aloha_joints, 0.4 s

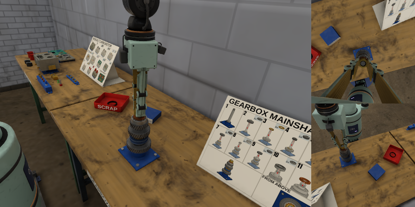R joints 20 19 133 0 28 4, 510 -174 230, 0 0 -100, -40 -92 0, 33. Torso joints 153. Camera 169 -640 578, 58 65 -50, 76 -64 5
[0.346, 0.325, 2.330, -0.005, 0.485, 0.067, 0.19, 0.153]

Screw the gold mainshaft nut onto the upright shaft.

[0.351, 0.325, 2.333, 0.010, 0.479, 0.713, 0.00, 0.153]
